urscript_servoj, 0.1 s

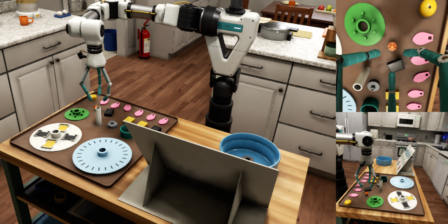R joints 108 84 -107 101 -89 88 52, 438 -449 82, 0 1 -100, -82 57 0, 53, tips 0 -33 200, 29 16 199, -29 16 199. Torso joints 345. Base. Camera 1444 299 728, -80 -33 -50, -41 91 5
servoj([1.8849, 1.4608, -1.8599, 1.7640, -1.5473, 1.5424, 0.9011])
rq_move(177)
set_thumb([0.000, -0.033, 0.200])
set_index([0.029, 0.016, 0.199])
set_middle([-0.029, 0.016, 0.199])
set_torso([0.345])
set_base([0.000, 0.000, 0.0000])

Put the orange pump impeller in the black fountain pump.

servoj([1.8628, 1.4771, -1.8661, 1.7449, -1.5643, 1.5181, 0.8675])
set_base([0.000, 0.000, -0.0001])
